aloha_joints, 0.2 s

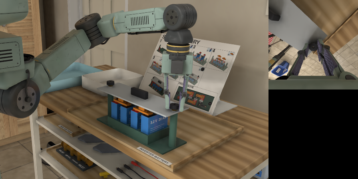R joints -18 113 75 102 64 99 -129, 584 -285 155, 0 0 -100, 63 -77 0, 26. Torso joints 604. Base. Camera -85 -820 471, 65 69 -31, 73 -68 2
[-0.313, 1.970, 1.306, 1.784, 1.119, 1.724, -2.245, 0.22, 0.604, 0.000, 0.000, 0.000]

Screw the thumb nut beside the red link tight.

[-0.294, 1.910, 1.265, 1.784, 1.164, 1.779, -1.878, 0.12, 0.603, 0.000, 0.000, 0.000]
